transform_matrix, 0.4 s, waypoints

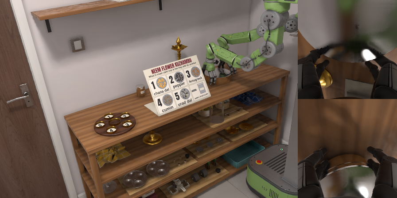R 563 59 32, -19 0 -98, -98 -2 19, 100, tips 18 -58 147, 18 58 146, -18 63 146, -18 -61 146. L 558 271 37, 19 1 -98, -98 -2 -19, 106, tips 18 60 147, 18 -63 146, -18 -58 147, -18 58 147. Base. Camera -937 1561 883, 79 -42 -45, -50 -86 -9
right matrix: 0.023 -0.981 -0.194 0.563 -1.000 -0.023 -0.004 0.059 0.000 0.194 -0.981 0.032; gripper: 0.100; thumb: 0.018 -0.058 0.147; index: 0.018 0.058 0.146; middle: -0.018 0.063 0.146; ring: -0.018 -0.061 0.146
left matrix: 0.021 -0.982 0.188 0.558 -1.000 -0.020 0.008 0.271 -0.004 -0.188 -0.982 0.037; gripper: 0.106; thumb: 0.018 0.060 0.147; index: 0.018 -0.063 0.146; middle: -0.018 -0.058 0.147; ring: -0.018 0.058 0.147
base: 0.000 0.000 0.000

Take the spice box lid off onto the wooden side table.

right matrix: 0.006 -0.976 -0.218 0.566 -1.000 -0.006 0.000 0.062 -0.001 0.218 -0.976 0.037; middle: -0.018 0.053 0.147; ring: -0.018 -0.056 0.148
left matrix: 0.007 -0.972 0.234 0.557 -1.000 -0.007 0.003 0.269 -0.001 -0.234 -0.972 0.041; gripper: 0.095; thumb: 0.019 0.055 0.147; index: 0.018 -0.056 0.147; middle: -0.018 -0.054 0.147; ring: -0.018 0.054 0.147
